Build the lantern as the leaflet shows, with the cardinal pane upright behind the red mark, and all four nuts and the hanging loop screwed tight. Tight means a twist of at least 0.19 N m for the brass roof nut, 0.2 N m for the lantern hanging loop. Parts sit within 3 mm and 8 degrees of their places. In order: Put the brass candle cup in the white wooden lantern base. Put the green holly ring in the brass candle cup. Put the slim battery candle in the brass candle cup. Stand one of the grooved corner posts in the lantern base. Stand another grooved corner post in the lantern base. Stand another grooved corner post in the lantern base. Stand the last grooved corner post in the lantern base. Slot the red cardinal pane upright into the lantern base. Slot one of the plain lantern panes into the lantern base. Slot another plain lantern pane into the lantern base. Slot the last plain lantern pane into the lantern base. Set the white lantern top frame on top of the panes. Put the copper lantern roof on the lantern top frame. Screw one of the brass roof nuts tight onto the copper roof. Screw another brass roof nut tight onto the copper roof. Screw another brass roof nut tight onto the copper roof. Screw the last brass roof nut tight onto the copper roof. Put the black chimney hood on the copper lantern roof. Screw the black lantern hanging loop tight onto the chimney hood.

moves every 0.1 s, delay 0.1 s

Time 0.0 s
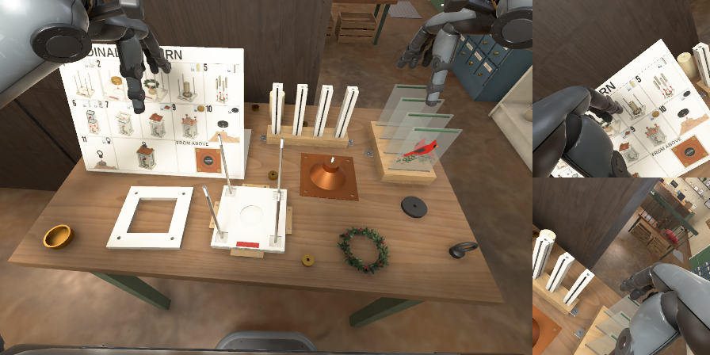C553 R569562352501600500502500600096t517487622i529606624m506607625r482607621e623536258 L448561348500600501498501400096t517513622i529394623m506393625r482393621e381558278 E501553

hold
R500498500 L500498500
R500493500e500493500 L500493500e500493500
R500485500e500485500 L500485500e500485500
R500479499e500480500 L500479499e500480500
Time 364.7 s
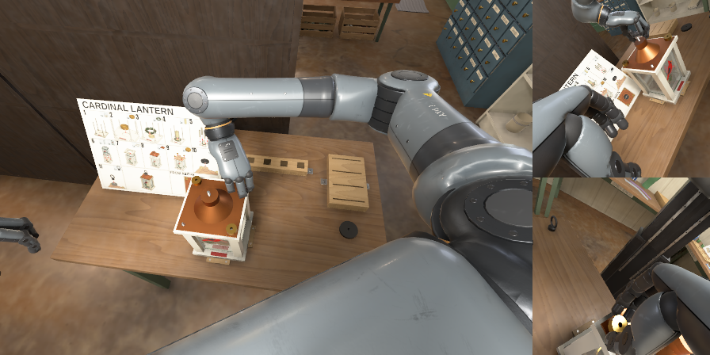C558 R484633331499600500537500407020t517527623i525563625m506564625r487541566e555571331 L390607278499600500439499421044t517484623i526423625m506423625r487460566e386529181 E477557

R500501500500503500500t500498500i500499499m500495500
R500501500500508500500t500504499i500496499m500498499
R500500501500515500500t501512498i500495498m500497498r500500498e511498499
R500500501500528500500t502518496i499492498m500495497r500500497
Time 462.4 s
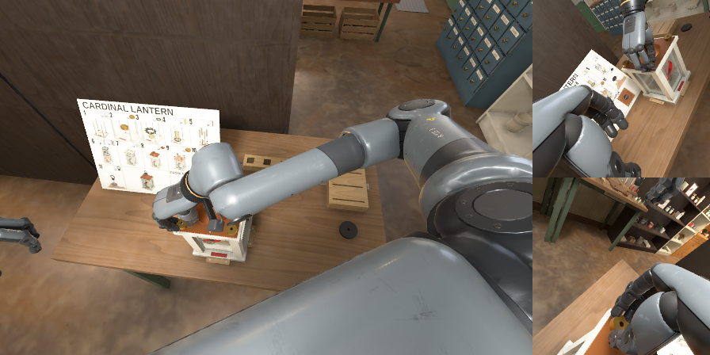C558 R451634305496600501400496506014t513531623i525559624m506564625r487541562e565583324 L390607279499600500439499421044t517484623i526423625m506423625r487460566e386529181 E477557

R500500501500515500500t509535485i499483493m500482492r500500497
R501499501500508500500t511538482i499482492m500480490r500500497
Rt512539481i498481492
Rr500501497
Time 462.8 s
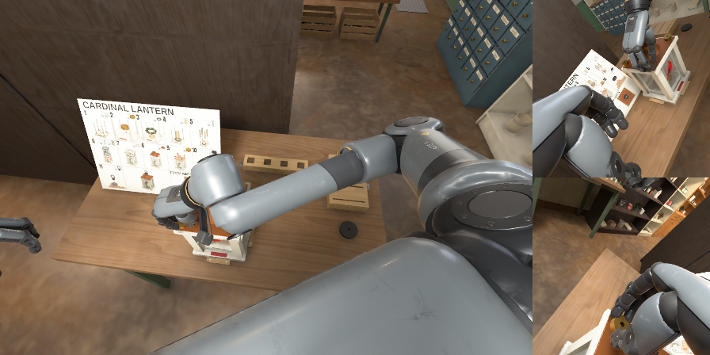C558 R451634305496600501401496516013t512531623i525559624m506564625r487541559e565587321 L390607279499600500439500421044t517484623i526423625m506423625r487460566e386529181 E477557

hold
R500500501500501500500
R500500501501505500500
R500499502501510500500t514539481r500501499
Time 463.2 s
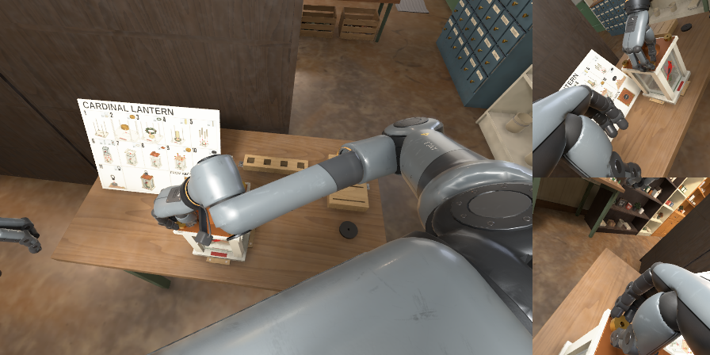C558 R451634305496600502402496519013t512531623i525559624m506564625r487542557e564588321 L390607279499600500439499421044t517484623i526423625m506423625r487460566e386529181 E477557

R500499502500514500500
R500499502500515500500
R500500502500514500500
R500500502500513500500
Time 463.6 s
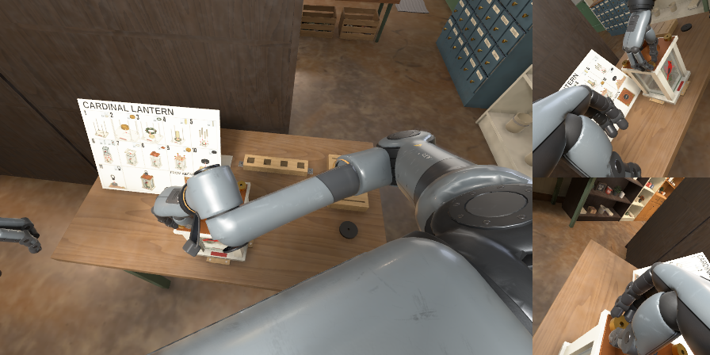C558 R451634305497600502407496538014t513531623i525559625m506564625r486543556e563593318 L390607279499600500439500421044t517484623i526423625m506423625r487460566e386529181 E477557

hold
R501500502500503500500
Rt514539480m500479489
hold
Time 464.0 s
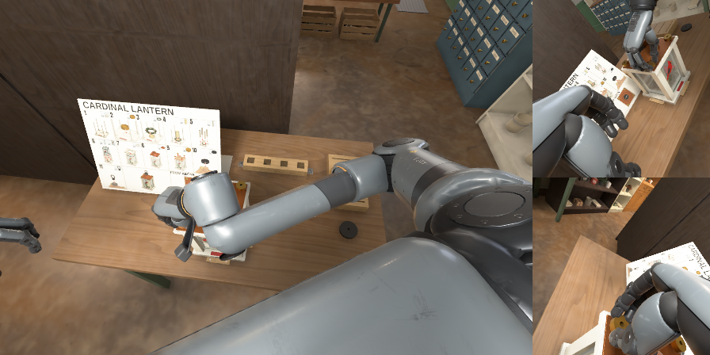C558 R451634306497600502410496544014t513531623i525559625m506563625r486543556e562595317 L390607279499600500439500421044t517484623i526423625m506423625r487460566e386529181 E477557

R501500501500500500500
hold
hold
hold
R500500500500500500500
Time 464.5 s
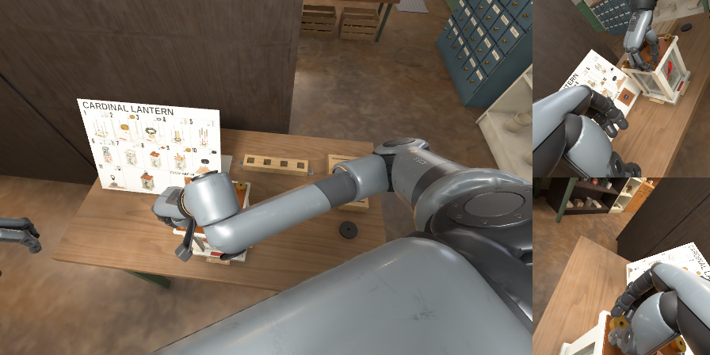C558 R451634305496600502410496543014t514531623i525559625m506563625r486543556e562595316 L390607279499600500439499421044t517484623i526423625m506423625r487460566e386529181 E477557

Rt514539480i498480491
hold
hold
R501500501t507536481
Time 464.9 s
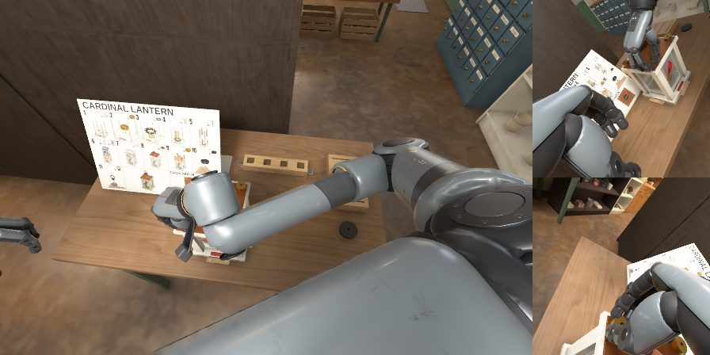C558 R451634305496600502410496543000t528546619i524555623m506559623r486543556e562595316 L390607279499600500439500421044t517484623i526423625m506423625r487460566e386529181 E477557

Rt495523487i499484493m500484493
Rt495519489
Rt495518488
Rt498517489
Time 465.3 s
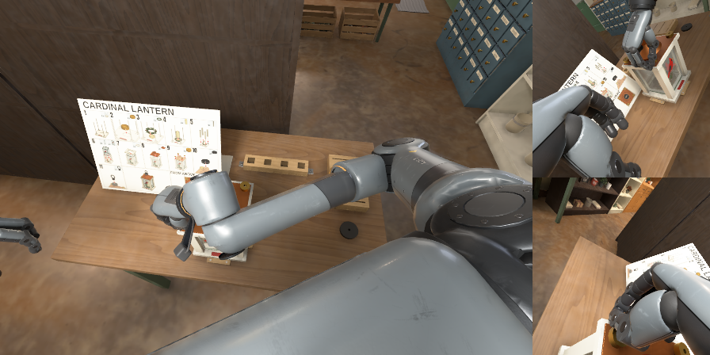C558 R451633306496600502410495543000t526550617i524558624m506550620r486543556e562595316 L390607278499600500439500421044t517484623i526423625m506423625r487460566e387529181 E477557

R504502499500498499500t497506494i499489496m500499499r500499502
R503502500500496499500t494486502i500504500m500511503r500499505
R503501500500497498500t492471505i501514502m500518505r500498509
R503501501499499497500t492471506i501515502m500520505r500498508
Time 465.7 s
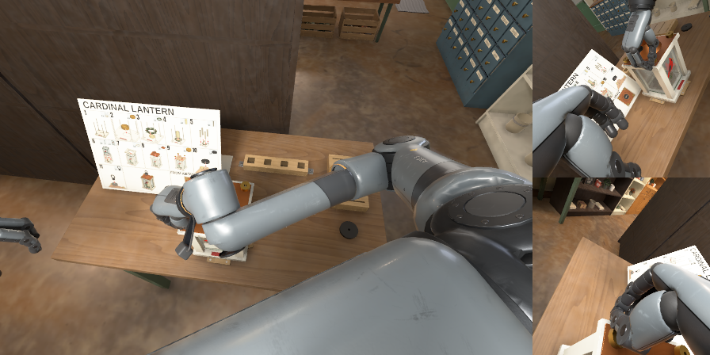C558 R450633306497600502408496540000t524547615i525562625m506558622r487541561e562594317 L390607279499600500439500421044t517484623i526423625m506423625r487460566e387529181 E477557

R504500502499500497500t491469507m500512502r500499505
R505501502499500497500t491472506i500504500r500500503
R505499503t490473505i500500499m500501500
R506498503t489475504i500499499
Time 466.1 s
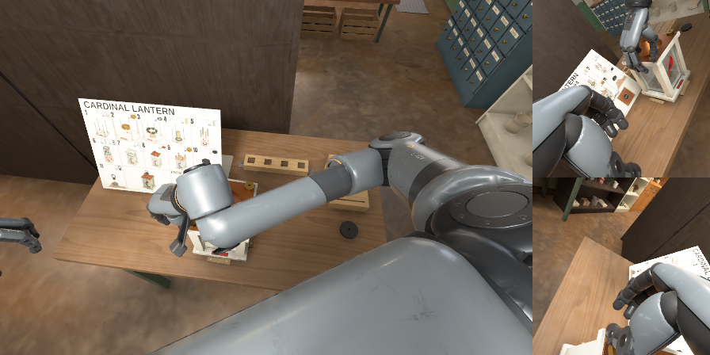C558 R450630306500600501408500540029t520526621i526572626m506570624r487540567e560593319 L390607279499600500439500421044t517484623i526423625m506423625r487460566e387529182 E477557

R506497503t490481503i500499499
R505498503t490486502i500499500
R505500503t491491501i500499500
Rt492494500
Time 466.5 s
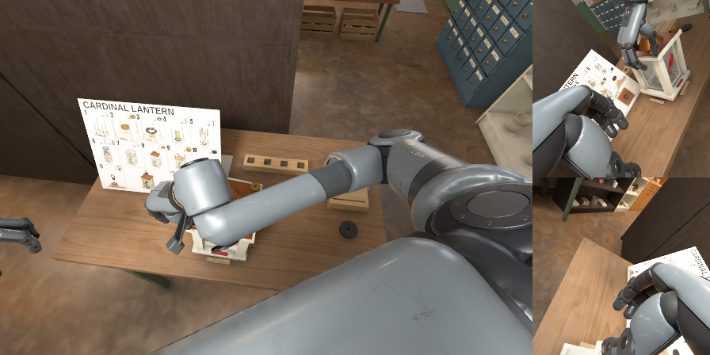C558 R450628306500600501409500541036t517518624i526571625m506570625r487540567e559592320 L390607279499600500439500421044t517484623i526423625m506423625r487460566e387529182 E477557

Rt492496500
Rt492498500i500499499
Rt492498500
R503503504t492498500
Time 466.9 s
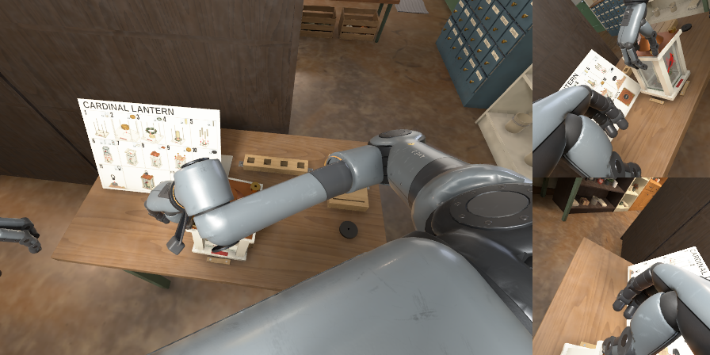C558 R450628305500600501409500541032t517521624i526570624m506570625r487540567e560592320 L390607279499600500439500421044t517484623i526423625m506423625r487460566e387529182 E477557

R502503504t492497500
R501504504t492497500
R501504504
R500504504t493496499
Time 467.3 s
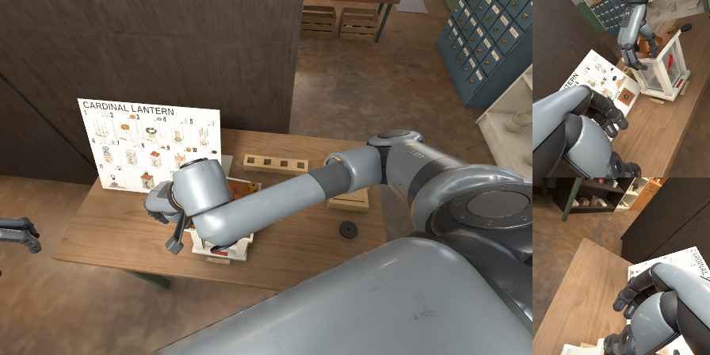C558 R449629306500600501409500541030t516524625i526570624m506570625r487540567e559592320 L390607279499600500439500421044t517484623i526423625m506423625r487460566e387529182 E477557

R500504504
R499505504
R499504504
R499504504
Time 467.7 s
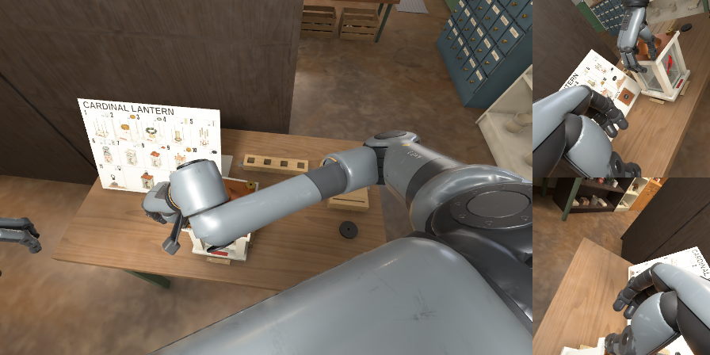C558 R448630306500600501409500541029t516525624i526570624m506570625r487540567e557593319 L390607279499600500439500421044t517484623i526423625m506423625r487460566e387529181 E477557

R498505504
R498505504t494494499
R498504504
R498504504t494493500
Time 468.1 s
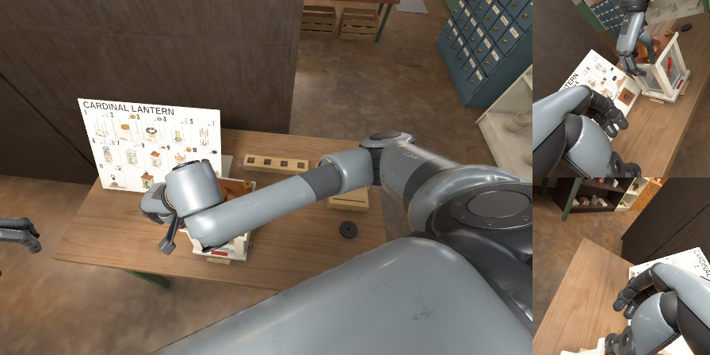C558 R445631306500600501409500541030t516524623i526570624m506570625r487540567e555593319 L390607279499600500439500421044t517484623i526423625m506423625r487460566e387529181 E477557

R498504504
R498504504
R499504504
R499504504t494494500
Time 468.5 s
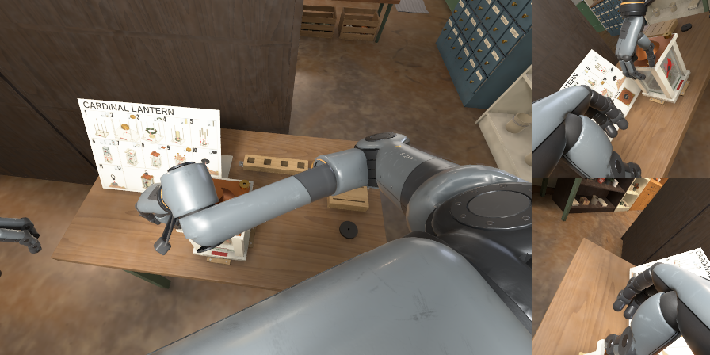C558 R444632307500600501409500541030t516524623i526570624m506570625r487540567e553594319 L390607279499600500439500421044t517484623i526423625m506423625r487460566e387529182 E477557

R499504504
R499504504
R499504504
R500504503
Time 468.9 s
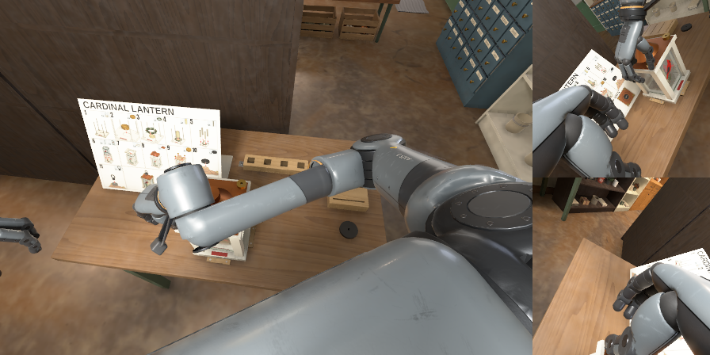C558 R442634307500600501409500541031t516523623i526570624m506570625r487540567e552594319 L390607279499600500439500421044t517484623i526423625m506423625r487460566e387529182 E477557

R500504503t495495500
R500504504
hold
R501503504
